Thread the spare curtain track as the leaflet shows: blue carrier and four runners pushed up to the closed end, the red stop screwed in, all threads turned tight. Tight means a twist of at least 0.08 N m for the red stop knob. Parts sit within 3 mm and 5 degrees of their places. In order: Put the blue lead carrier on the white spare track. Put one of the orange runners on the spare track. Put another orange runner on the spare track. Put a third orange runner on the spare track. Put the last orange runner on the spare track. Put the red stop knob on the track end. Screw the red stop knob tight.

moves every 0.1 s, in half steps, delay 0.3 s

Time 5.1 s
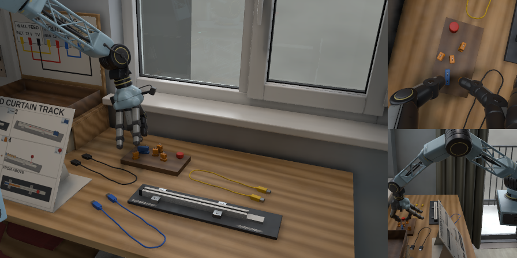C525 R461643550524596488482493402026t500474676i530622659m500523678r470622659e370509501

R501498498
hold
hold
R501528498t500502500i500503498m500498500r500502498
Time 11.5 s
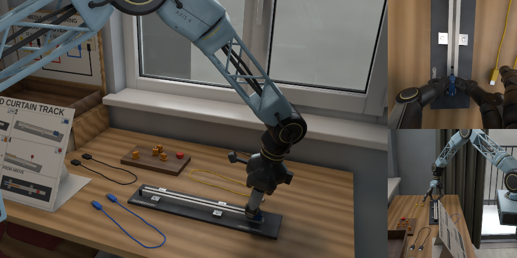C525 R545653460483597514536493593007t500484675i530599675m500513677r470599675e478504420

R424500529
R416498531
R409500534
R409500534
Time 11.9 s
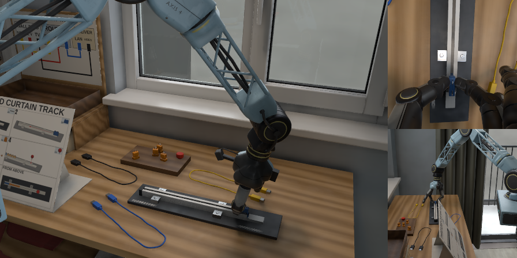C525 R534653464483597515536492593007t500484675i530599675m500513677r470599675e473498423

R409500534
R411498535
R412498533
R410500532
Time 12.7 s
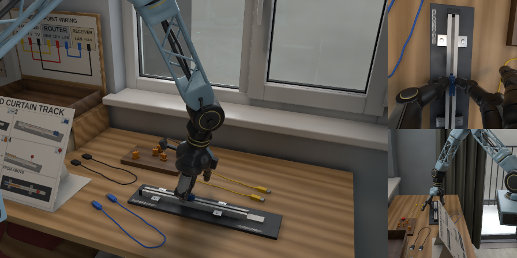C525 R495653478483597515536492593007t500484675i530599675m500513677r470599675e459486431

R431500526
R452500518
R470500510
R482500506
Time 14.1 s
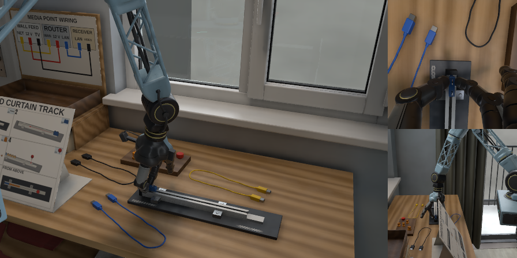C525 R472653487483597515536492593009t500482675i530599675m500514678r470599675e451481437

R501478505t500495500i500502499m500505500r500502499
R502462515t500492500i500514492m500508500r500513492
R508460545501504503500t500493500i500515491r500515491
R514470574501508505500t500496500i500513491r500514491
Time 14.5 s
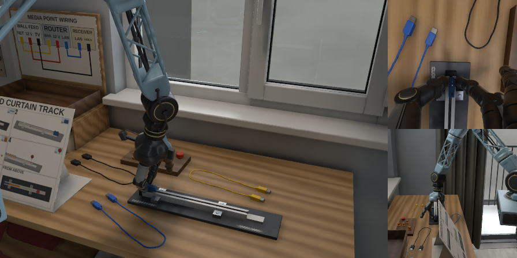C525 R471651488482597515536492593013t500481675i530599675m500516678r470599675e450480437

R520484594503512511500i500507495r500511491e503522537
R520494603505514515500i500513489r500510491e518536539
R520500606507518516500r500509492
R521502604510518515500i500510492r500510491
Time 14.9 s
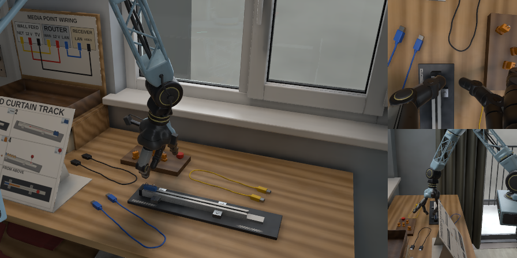C525 R474644502480596517541493591026t500474675i530611668m500523678r470616665e447480442

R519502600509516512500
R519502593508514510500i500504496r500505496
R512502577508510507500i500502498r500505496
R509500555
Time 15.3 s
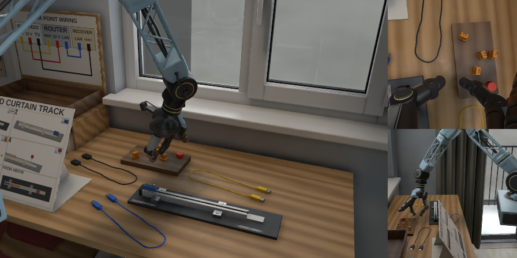C525 R478644524472593524553494585026t500474675i530623659m500523678r470621660e452490450

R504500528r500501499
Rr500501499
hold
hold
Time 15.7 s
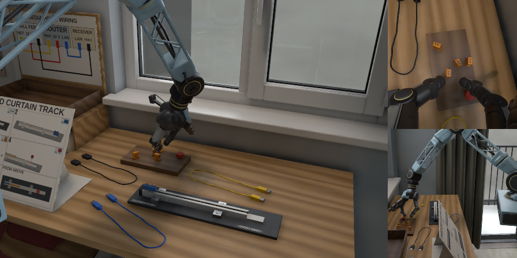C525 R480644536470591528556494582026t500474675i530625657m500523678r470624658e454495454

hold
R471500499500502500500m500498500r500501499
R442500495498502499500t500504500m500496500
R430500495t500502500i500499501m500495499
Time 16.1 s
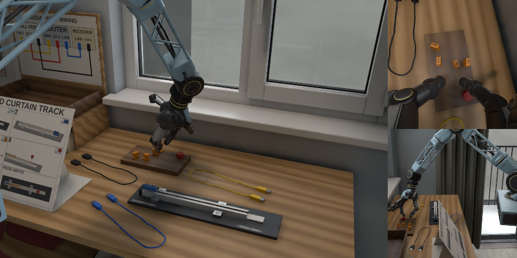C525 R480644537470591528556493582026t500474675i530625657m500523678r470623658e454495454

R445500495498502499500t500500501i500499500m500499500
R470500496t500502500i500500499m500499500r500502498
Rt500503499i500499501m500495498r500501499
Rt500501500i500501499m500499500r500502498
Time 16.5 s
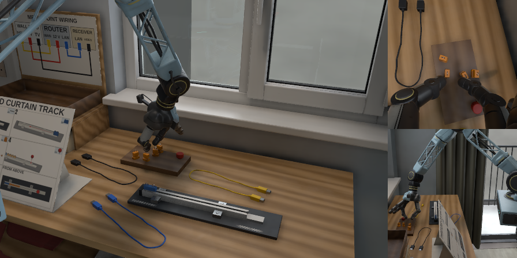C525 R468644536471592528558493581020t500476675i530624657m500520678r470623659e450491454

Rt500501500m500498500
R500504500t500500501m500502502
R498526499t500502500i500500501m500498500
R498550499t500501500i500501500m500501500r500504496
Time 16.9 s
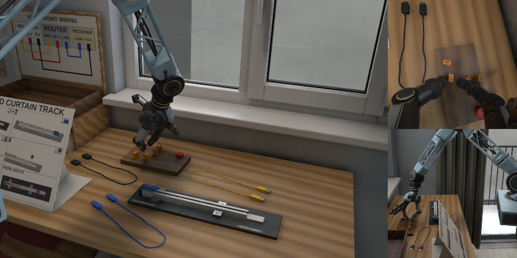C525 R466644536471592528558493581017t500477675i530624657m500518677r470622660e449490454

R500548500m500501500
R500528500
R500510500r500504496
hold
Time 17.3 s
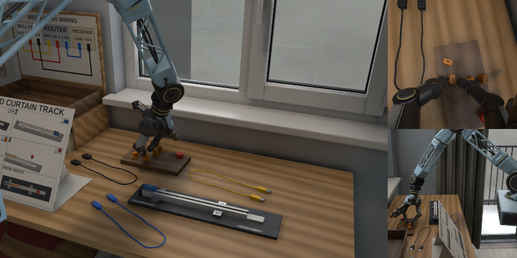C525 R466652536471592527558494581017t500478676i530625657m500518678r470622660e452495457

Rr500503497
hold
Rt500501500m500498500
Rt500504500m500495500
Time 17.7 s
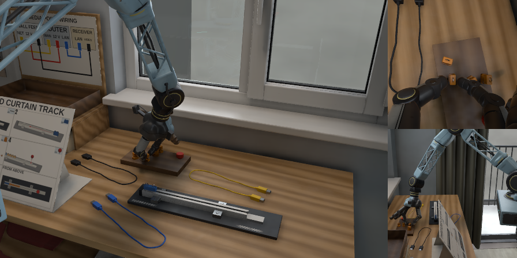C525 R466654536471592528558493581018t500478676i530625657m500519678r470622660e453496457

hold
Rt500504500m500495500
Rt500504500m500495500
Rt500501500m500497499
Rt500505498i500497502m500491496r500501499
Rt500509496i500493506m500485493r500497502
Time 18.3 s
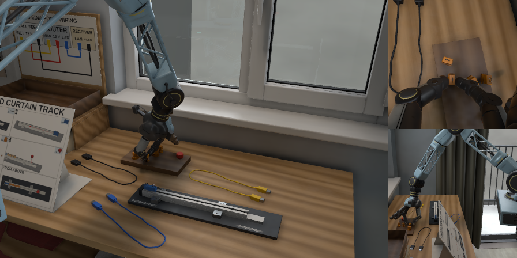C525 R466654536471592528558493581009t500482676i530625657m500514679r470621660e453496457

Rt500511495i500492507m500483492r500493505
Rt500511496i500492506m500483493r500493506
Rt500511496i500492506r500495503
Ri500492506r500498501
Ri500492505r500497502
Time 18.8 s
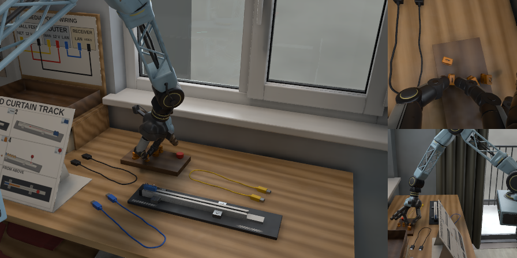C525 R466654536471592528558493581007t500483675i530620661m500513678r470615665e453496457

R502496497i500492505r500493504
R515476486
R533460469i500493504r500496502
R559466445500496500500i500494503r500496502
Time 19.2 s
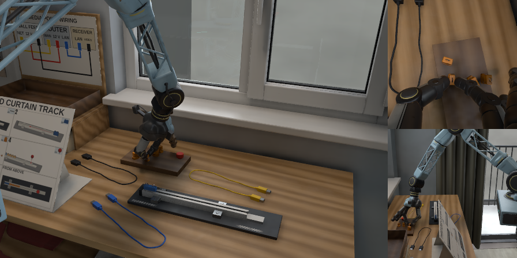C525 R466654536471592528558493581007t500483675i530610668m500513678r470609669e453496457

R580488425500494500500i500494503r500496502e527496455
R592500417500492500500
R591500415500492500500i500496502r500496502
R591498415500492500500
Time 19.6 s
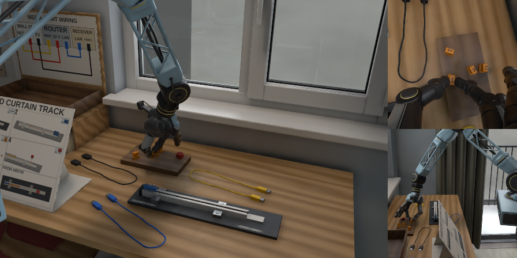C525 R475648527471592527556493582007t500483675i530601674m500513678r470602673e456492449

R591500415499490502500
R590502416499490502500
R590502416500490500500
R591500415498490499500i500498500r500498500
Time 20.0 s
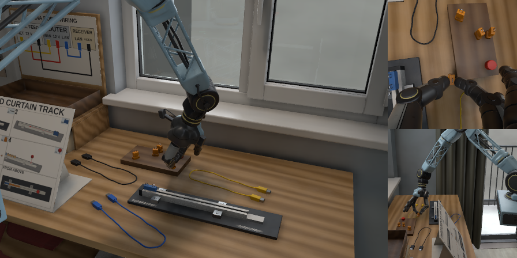C525 R495647509470592526551493586007t500483675i530597676m500513678r470598675e464495438

R591500415498490499500
R592500418500490500500
R590500416500492500500r500499501
R590500416500492500500
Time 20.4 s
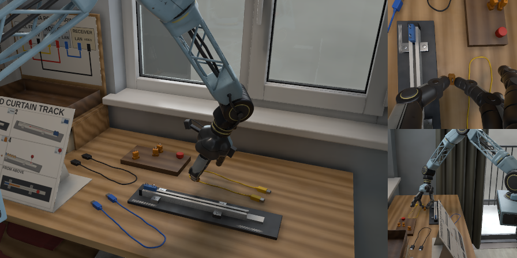C525 R512648493468592524545493589007t500483675i530596676m500513678r470597676e471499431

R587502417498494499500
R586504419498496499500
R579510426
R559518445e526542483
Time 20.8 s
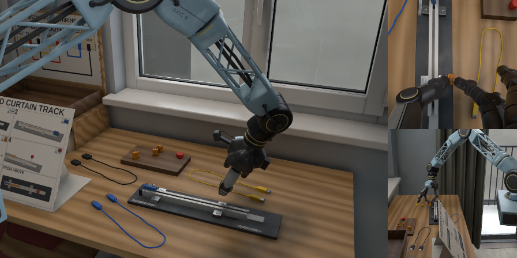C525 R531647475466592521539493592007t500483675i530594676m500513678r470595676e478506422

R537524466
R515516486
hold
hold
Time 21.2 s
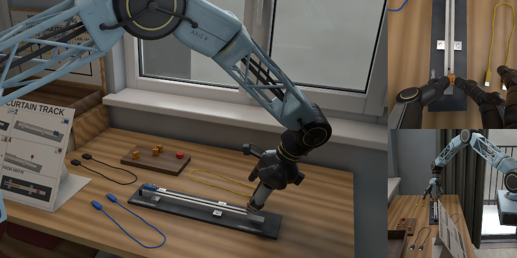C525 R549650459465592520537494593007t500483675i530594676m500513678r470595677e486517415

hold
hold
hold
R498506503502502501500
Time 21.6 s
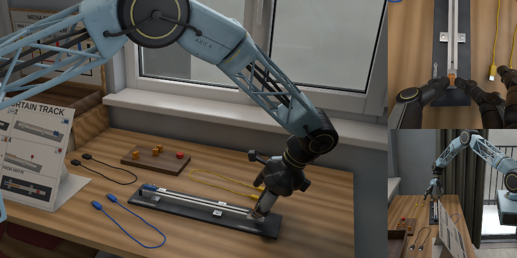C525 R550652458466592520537493592007t500483675i530594676m500513678r470595677e486517415

R495512504502504501500
R493510503
R489504503
R485500505
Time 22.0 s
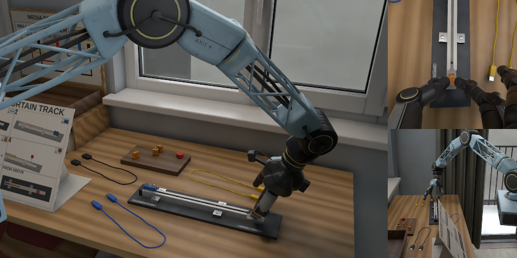C525 R550653458466591521538493592007t500483675i530594676m500513678r470595677e487518415

R482500506
R476500509
R467500513
R454500519
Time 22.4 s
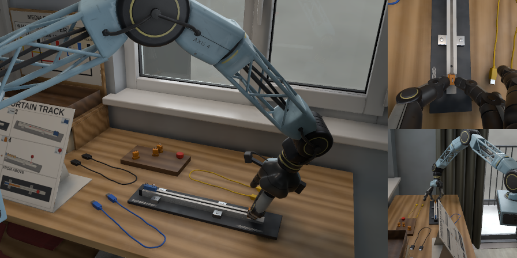C525 R547653459466591522539493592006t500483675i530594676m500513678r470595677e486516415

R439498524
R425498527
R416498531
R412498533
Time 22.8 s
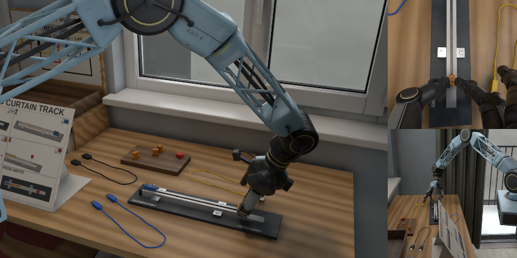C525 R537653463466591522539493592007t500483675i530594676m500513678r470595677e482510417

R412500533
R413500532
R413498532
R410498532
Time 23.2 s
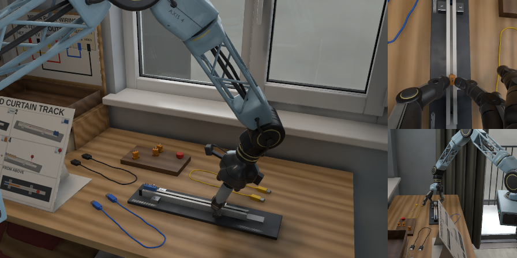C525 R519653470466592522539493592006t500483675i530594676m500513678r470595677e476501419

R412498533
R413500532
R415500533
R431500526
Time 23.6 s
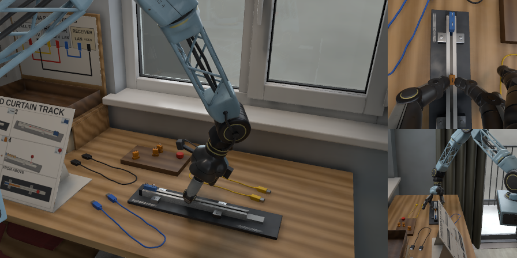C525 R502653476466592522539493592007t500483675i530594676m500513678r470595677e471496422

R453498516
R470500510
R481500508
R493500503502500501500
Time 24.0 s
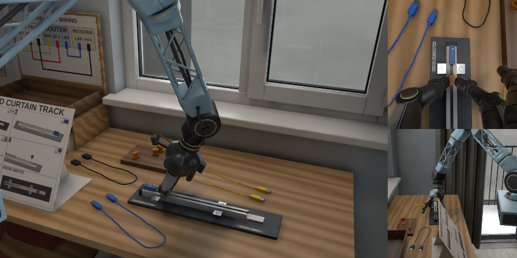C525 R486653482466592521539493592007t500483675i530594676m500513678r470595677e466491425

hold
hold
hold
R499498502t500505498m500491497
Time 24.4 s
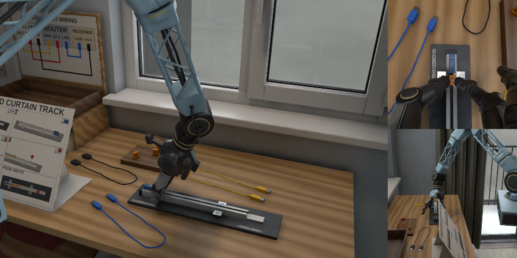C525 R483653483466591522539492592006t500483675i530594676m500513678r470595677e465490426

Rt500499500m500499500
R500498500m500501500
R498496499
R498496499t500499500m500501500
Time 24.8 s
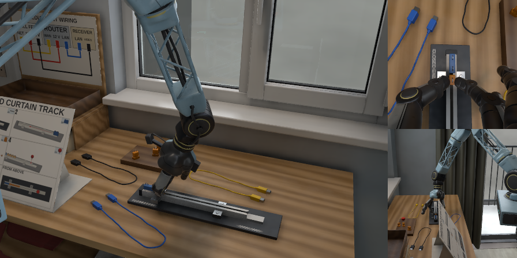C525 R483653483466591522539492592008t500483675i530594676m500514678r470595677e465490426

R499492502i500502499m500501500r500502499
R498476508t500495500i500504498m500505499r500504498
R491460518500504500500t500492500i500516491m500509499r500516491e470470510
R476460544500526500500t500493500i500520489m500507500r500518489e460464516
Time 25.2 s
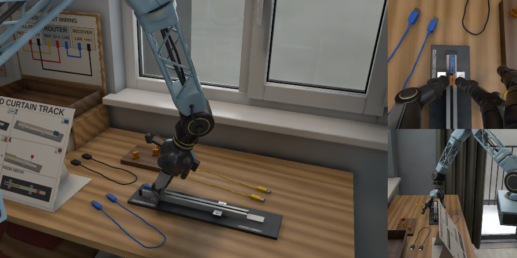C525 R483652483466591522539492592011t500481676i530595676m500516679r470595677e465489425

R462472566500550500500t500496500i500517490r500518489
R458484573500568500500i500515489r500515489
R461492568500576500500i500511492r500512491
R464500560500580500500
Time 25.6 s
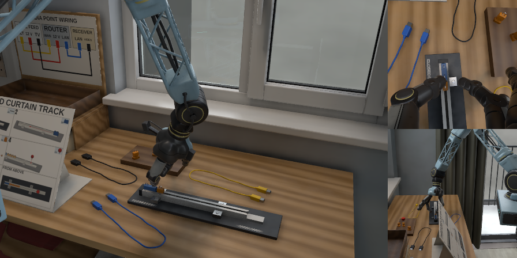C525 R480645490469591526551492586025t500475676i530611667m500523678r470609668e460484427

R468500558500580500500i500504497r500504496
R469500556500580500500r500501499
R467500555500580500500i500501499r500501499
R467502555501580498500
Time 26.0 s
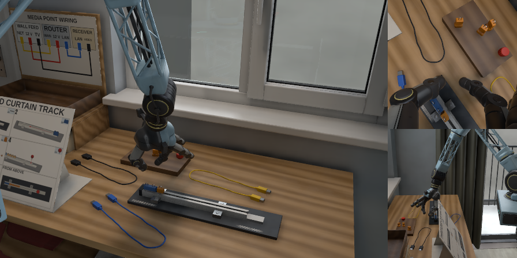C525 R471644506490592539592493539026t500474676i530624658m500523678r470624658e450478432

R469500556501578498500
R468500560500580500500
R464500567500578500500
R460500574500578500500
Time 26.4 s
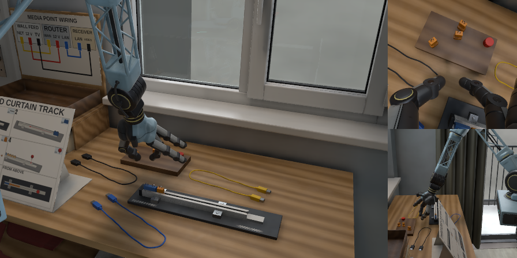C525 R465644517514592537598493481026t500474676i530623658m500523678r470625657e451480435

R461500577500572500500e474532585
R464500572498550499500e480532572
R470502557498526499500e487526553
R483500532501510498500e492514528
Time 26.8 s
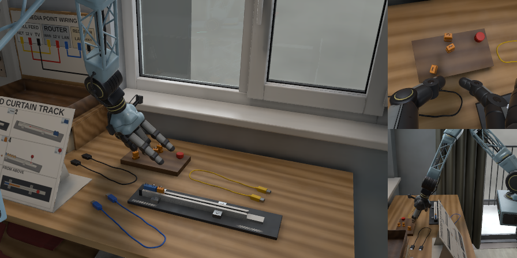C525 R458644532531592524572494431026t500474676i530623658m500523678r470625657e446485450

hold
hold
hold
hold
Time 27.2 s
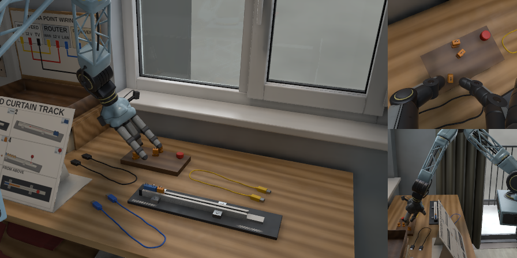C525 R454644539534592520563493422026t500474676i530623658m500523678r470625657e445488457

R501526503500502500500t500501500m500498500
R501548503t500505500m500495500
R500548504500502500500m500495500
R499528502m500495500
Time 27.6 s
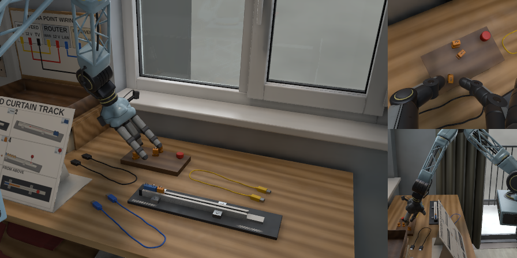C525 R454645540534592520563493422026t500474676i530623658m500523678r470625657e445488457

R499512497t500505500m500495500
Rt500505500m500495500
Rm500494500
Rt500505500m500494500
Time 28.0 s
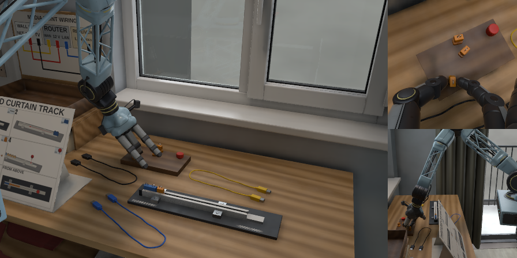C525 R454653540535592519562493422016t500479676i530623658m500518678r470625657e446494462

Rt500502499m500496498
Rt500506497i500499501m500490495r500496504
Rt500510496i500495505m500484492r500493506
Rt500511495i500491507m500483492r500493506
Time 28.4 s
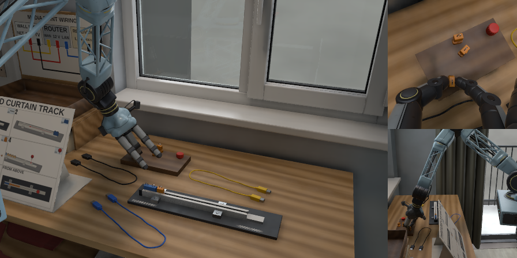C525 R454653540535592519562493422009t500482676i530623658m500514679r470625657e447494462

R504496498i500491507r500492506
R520484482500494500500i500492506m500483493r500492506
R543472463500486500500i500492505r500492506
R568478441500472500500t500510496i500492505r500492505
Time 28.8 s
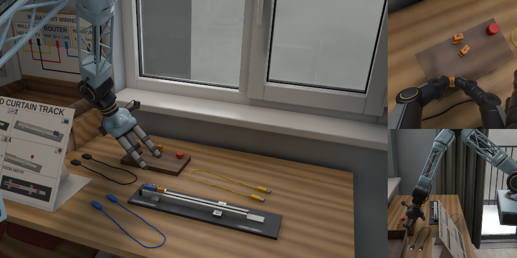C525 R454653540535592519562493422007t500483675i530617664m500513678r470618662e447495462

R585492425500456500500i500492505r500492505
R593500418500442500500i500492505r500493504e545480406
R592500417499436502500i500493504r500492504e539482409
R583498428499440502500e519482437
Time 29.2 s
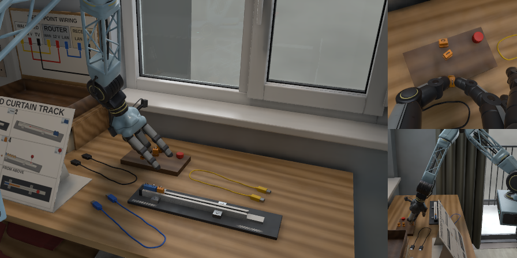C525 R467649529530592526576493436007t500483675i530606671m500513678r470607670e451488449

R570500442502444501500r500494503e492480479
R565500446502446501500i500498501r500494503e478484510
R571500440500440500500e486494512
R581498435500434500500e509510501
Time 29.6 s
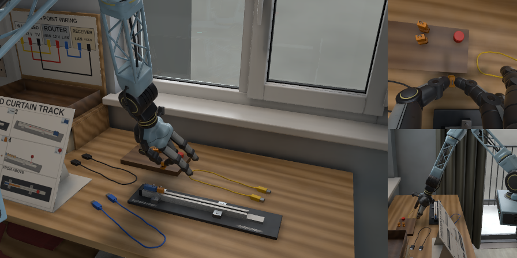C525 R484649514516592536597493475006t500483675i530600675m500513678r470600674e455484436

R587500429500426500500e532524486
R590500424498422499500
R593500423498422499500
R594500421499424502500
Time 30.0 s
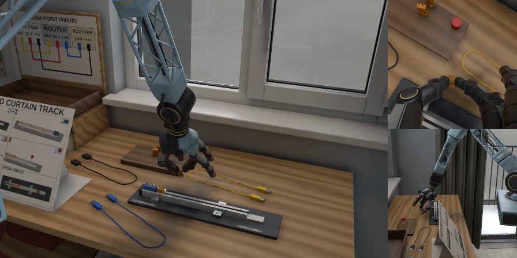C525 R498649503500592540598493517006t500483675i530598675m500513678r470595676e455484437

R593502423499430502500
R593502423500434500500
R592500425500442500500
R592500425500452500500
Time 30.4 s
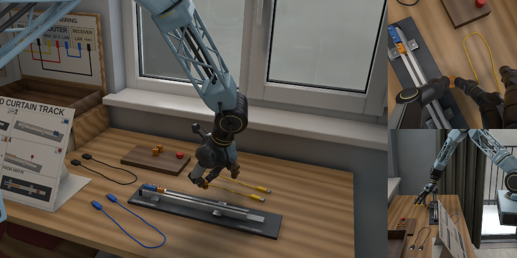C525 R517649486478592533573493568006t500483675i530598675m500513678r470595676e466493432

R588504427498468499500
R581506432498486499500
R564510448e528542484
R543514463500500500500
